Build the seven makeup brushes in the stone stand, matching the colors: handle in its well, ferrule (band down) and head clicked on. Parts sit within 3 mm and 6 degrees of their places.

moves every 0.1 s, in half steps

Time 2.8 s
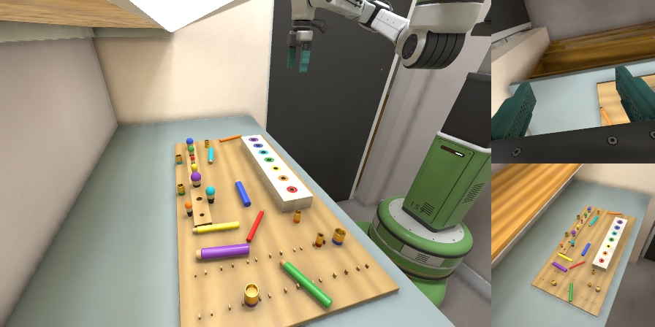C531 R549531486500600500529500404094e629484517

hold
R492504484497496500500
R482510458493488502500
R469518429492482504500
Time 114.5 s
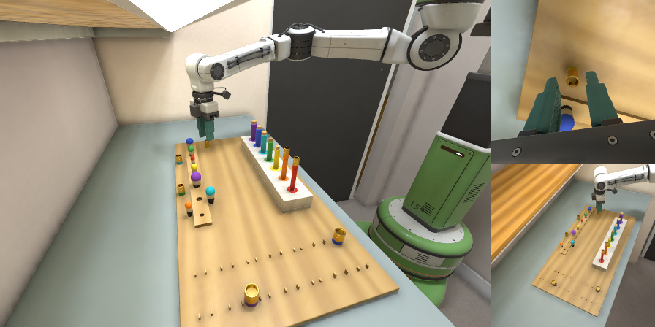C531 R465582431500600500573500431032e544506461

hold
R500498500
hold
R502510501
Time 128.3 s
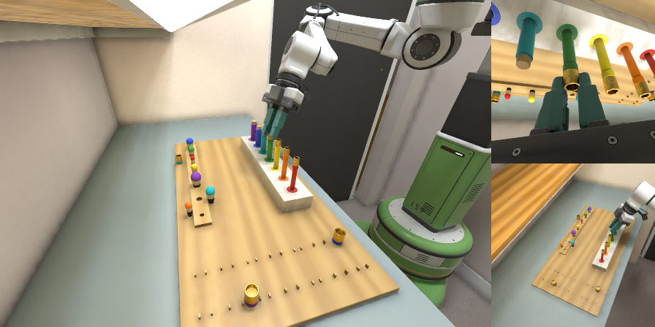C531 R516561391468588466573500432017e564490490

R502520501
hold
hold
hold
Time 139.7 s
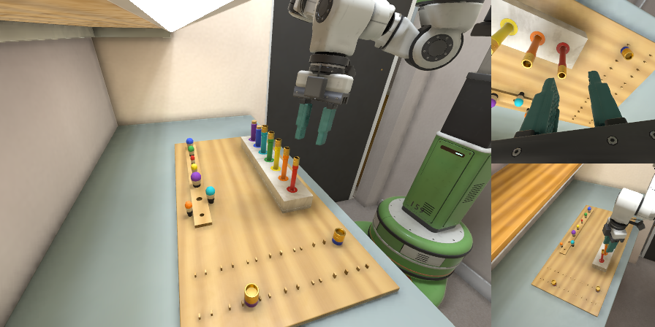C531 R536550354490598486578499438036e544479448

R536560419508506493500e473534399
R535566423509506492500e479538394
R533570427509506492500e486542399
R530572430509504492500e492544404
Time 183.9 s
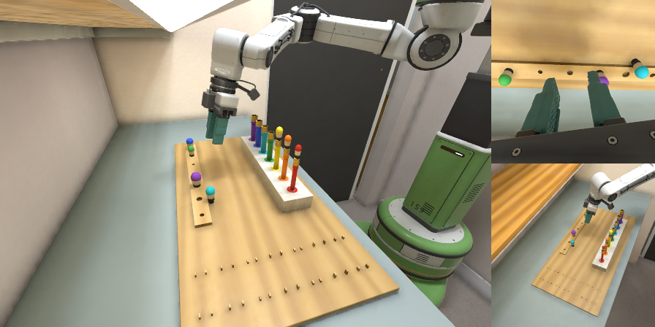C531 R476565390479597486553500415035e545494461

R429530566e494530498
R432532566e495534496
R437532563e492532488
R444530555
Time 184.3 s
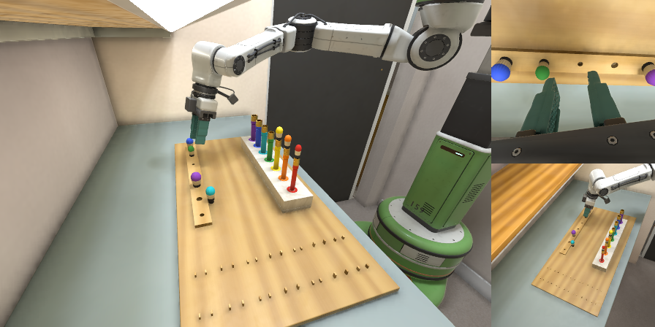C531 R463571402479597486553499415035e544500460

R458526540
R472520526
R486510514
hold
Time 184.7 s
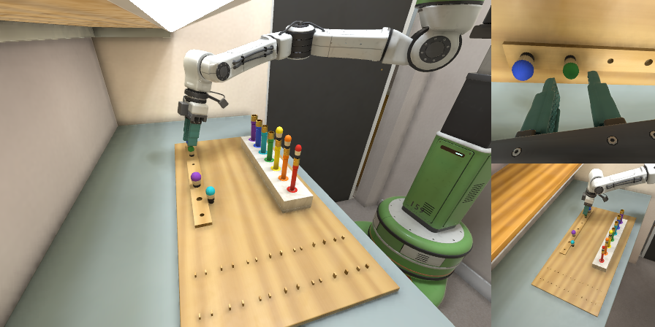C531 R455576410478597486553500415035e543505458

R500498500
hold
R500502500
R500514500
R501528498
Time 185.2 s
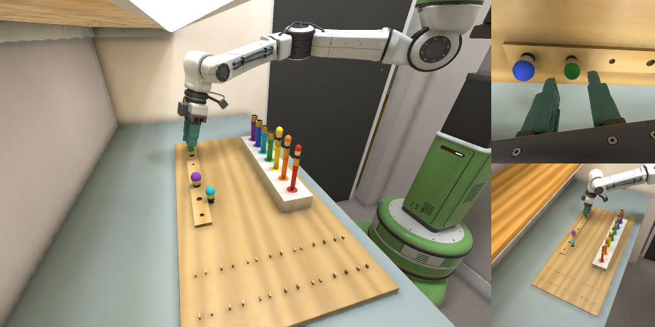C531 R455578410478597486553500415035e543506458

R501534498
R500530500500500500465
R500520500
R500510500
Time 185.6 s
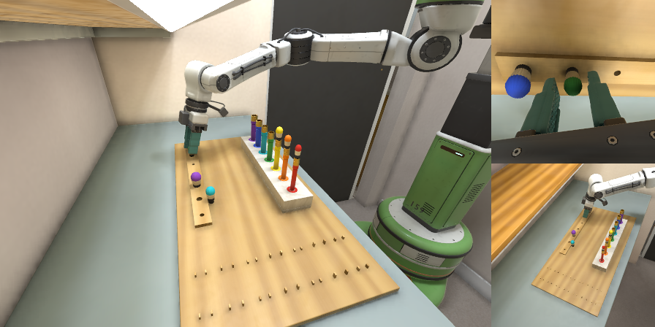C531 R455584410478597486553500415035e542510457

hold
hold
hold
hold
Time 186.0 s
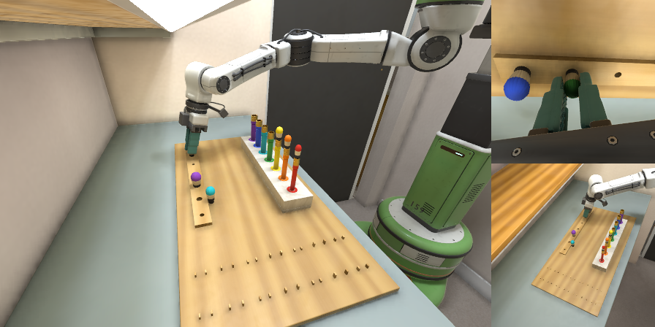C531 R455584410478597486553500415018e542510457

R501478498e499482504
R504456498e503468510
R523438493e510452523
R547436486
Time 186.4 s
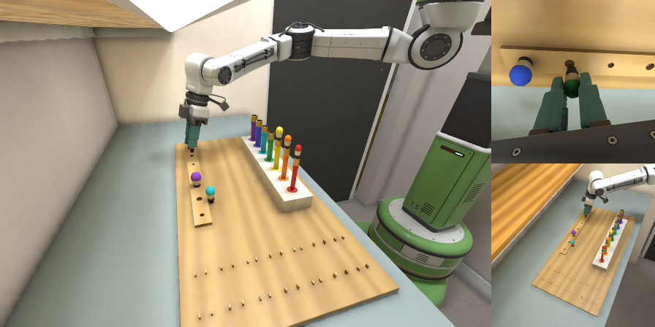C531 R456579410478597486553500415018e543504459

R573436479
R588438473
R598446470
R601450470e530444539
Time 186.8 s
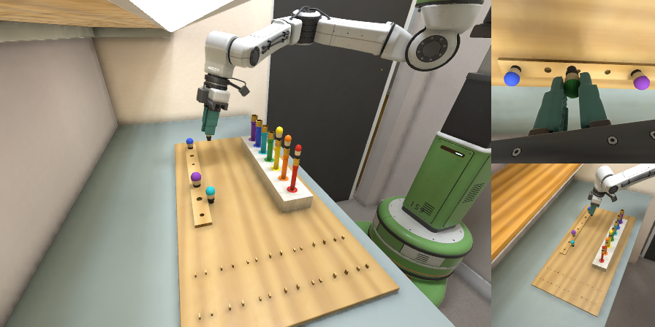C531 R474564404478597487553500415018e549494470

R603452470e531444535
R605456468e529450528
R606462469e528458525
R606466472e528460522
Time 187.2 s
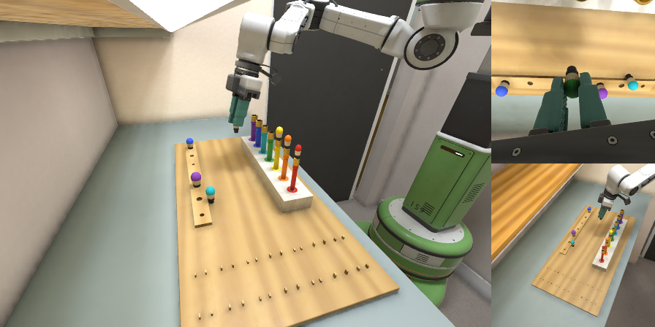C531 R495555398478597487553500415018e555483476

R600470474e525464517
R590478477e516488515
R572488480e506516518
R548498487e500520510
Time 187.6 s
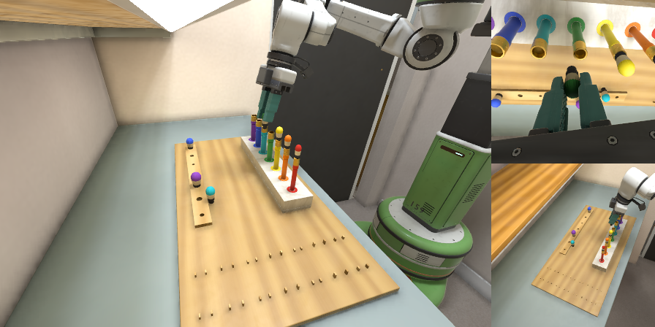C531 R514550393478597486553500415018e559480480

R525500492e499510504
hold
hold
R500500500
hold
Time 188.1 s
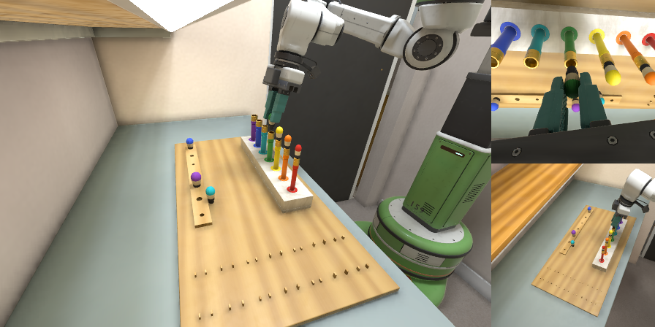C531 R517551392478597486553500415018e559481480

R502506501
R502512501
R502518501
R500518500
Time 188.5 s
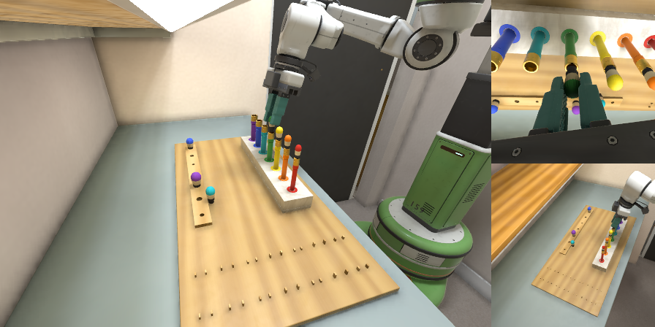C531 R518553392478597486553500415018e558483481

R500512500
hold
hold
R502514501
R502520501
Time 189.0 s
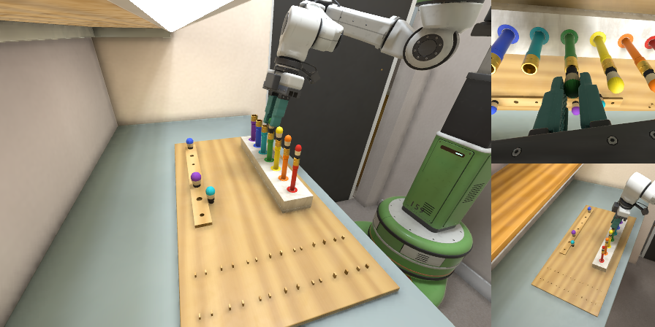C531 R517554392478596486553500415018e558483481

R502526501
R502532501
hold
R500524503
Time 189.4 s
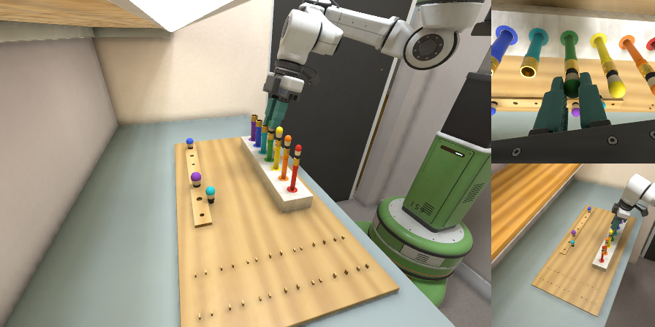C531 R517555392477596486553500415018e558485481

hold
hold
R502506501
R502492501e502486497
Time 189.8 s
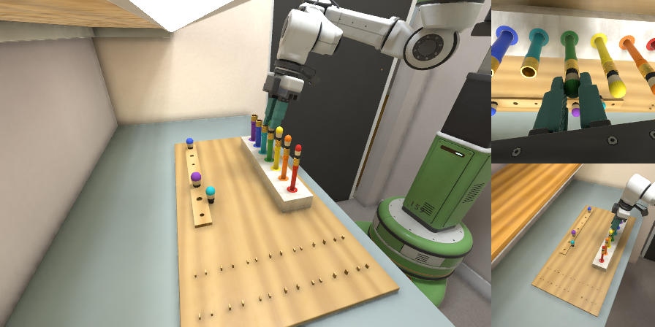C531 R518555392478596486553500415018e558485481

R500488500
hold
hold
hold
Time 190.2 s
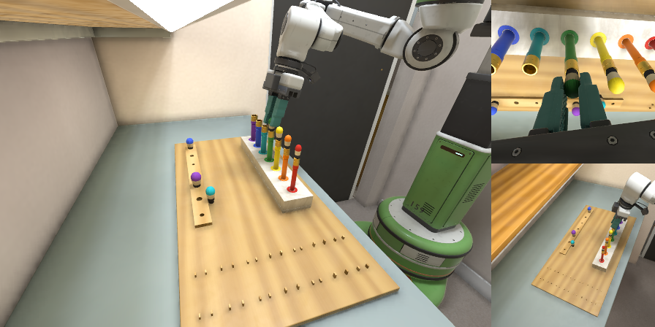C531 R517554392478597486553500415018e558483481

R500506500
R500512500500500500511
R500510500
hold
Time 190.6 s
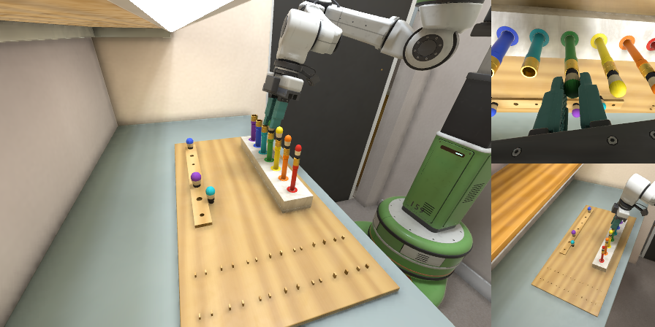C531 R517555392478597486553500415022e558484481

R502502501
hold
hold
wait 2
R483494489
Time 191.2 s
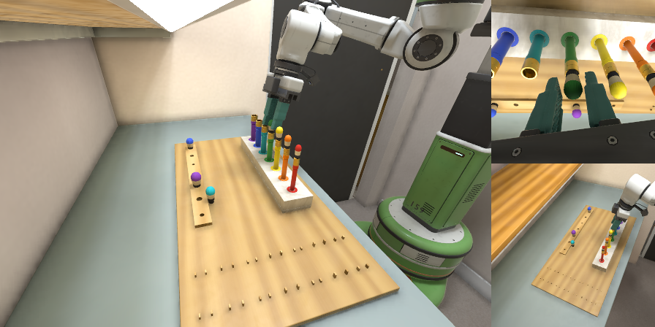C531 R518555392478597486553500415029e558484481

R463490476
R443502460
R427518450500500500508e456520440
R423530446e454526430
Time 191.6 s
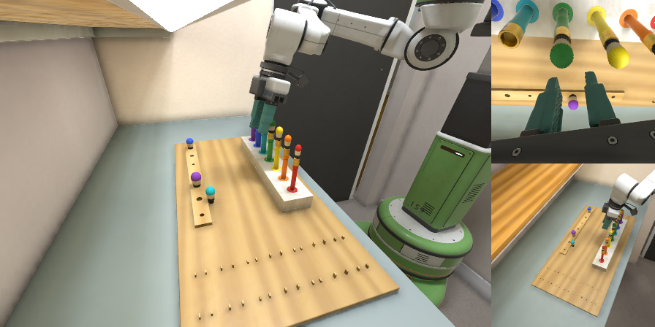C531 R506556385479597486553500415029e551486472

R424532445e458530431
R426536441e460538428
R429538438e464536423
R437540435e468536418
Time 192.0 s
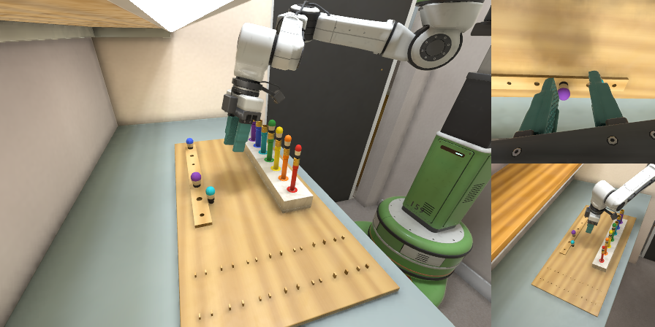C531 R491564373479597486553500415037e543493456

R445540431e472536414
R455542431
R466538437
R476534453
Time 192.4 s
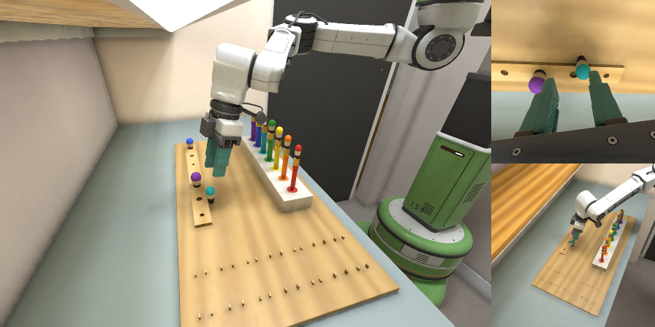C531 R481572358479597487553500415037e538501439

R485528468
R491516485
hold
hold
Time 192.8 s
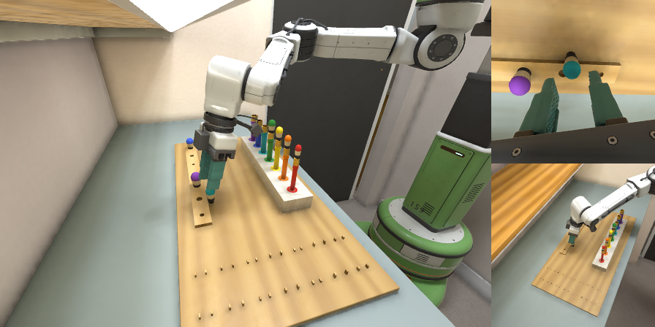C531 R479576354478597486553500415037e538504433

hold
R501514498
R503530500
R503536500e500518497
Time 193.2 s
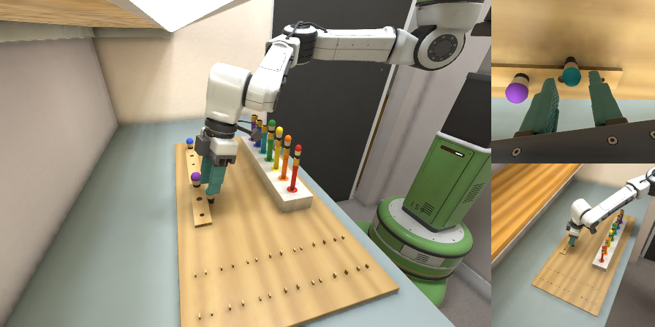C531 R479580354478597486553500415037e537506433

R500530500500500500463e498510499
R500520500
R500512500
hold
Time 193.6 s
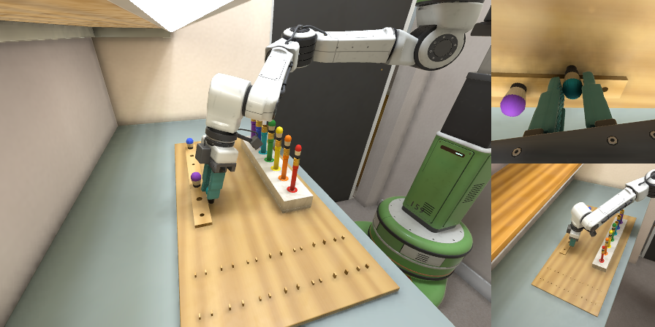C531 R479584354478597486553500415022e537508433

R500500500
hold
hold
R502478501
R502456504
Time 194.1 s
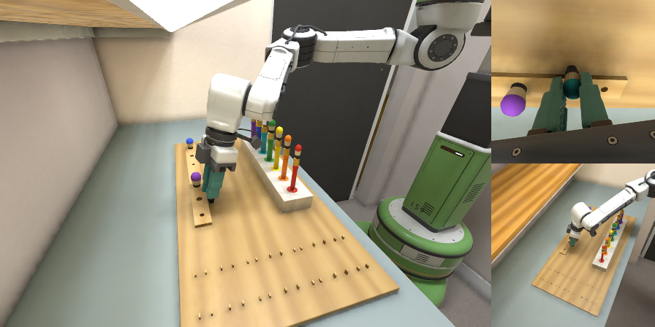C531 R479583354478597486553500415020e537508433

R507438523
R515436545e509454556
R525436568e514450575
R535442581500500500500e523450590
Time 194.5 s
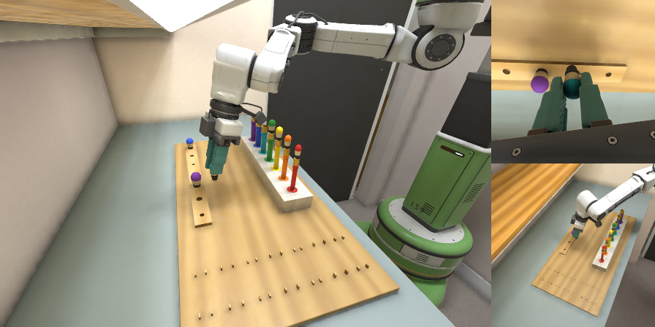C531 R481571361478597486553500415020e539499443

R540446591
R543448593
R547452591
R553454588e548460587
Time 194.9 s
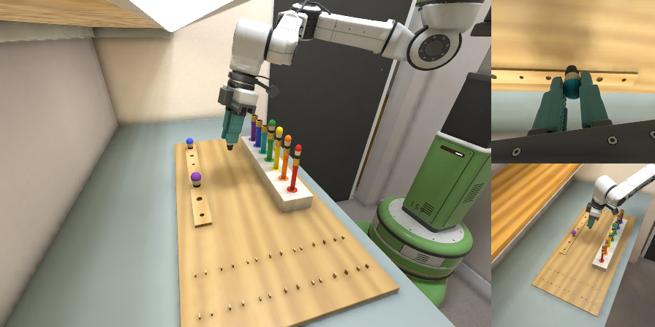C531 R491559382477596486553500415020e547491464

R561458584e555458585
R569462578e559462580
R573470566e558472572
R572480555e554478561
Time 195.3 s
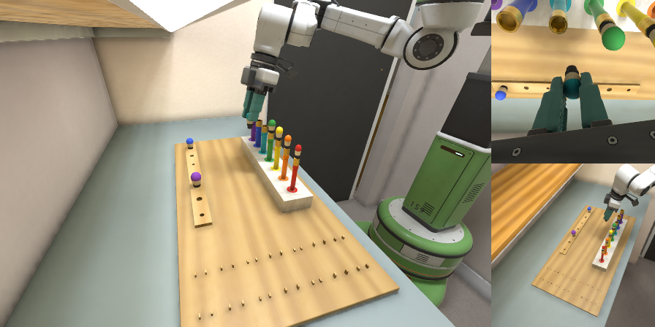C531 R505551398477596486553500415020e559483481

R558492539
R541500525
R523504513
hold
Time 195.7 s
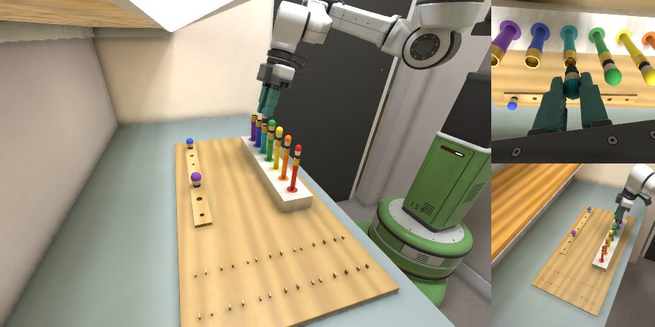C531 R514550404478597486553500415020e565481488

R500500500501500498500
hold
hold
R500506503498500499500
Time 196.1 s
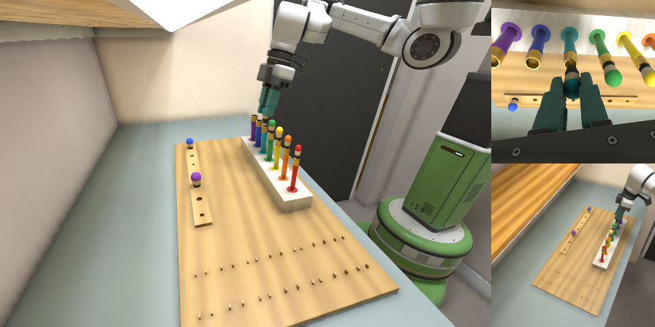C531 R514550404479597487553500415020e565481488

R500512503
R500518503
R500518500
R501512498
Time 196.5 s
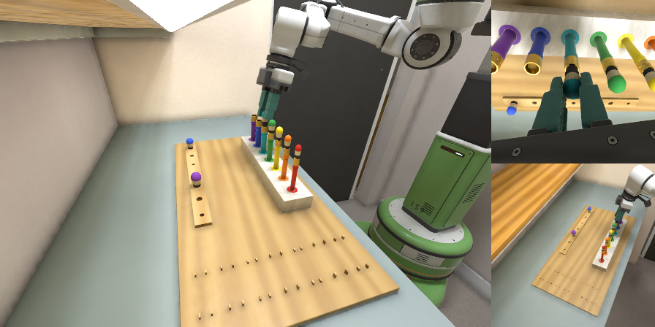C531 R514553405479597486553499415020e565483489

hold
hold
hold
R502510501
R502516501
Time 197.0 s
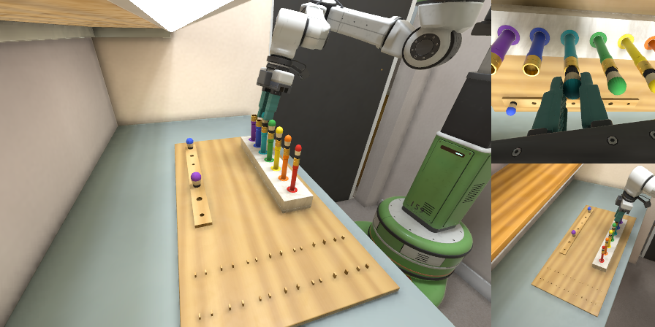C531 R514554405478597486553499415020e565484489

R500522500
R502526501
R502520501
hold
hold
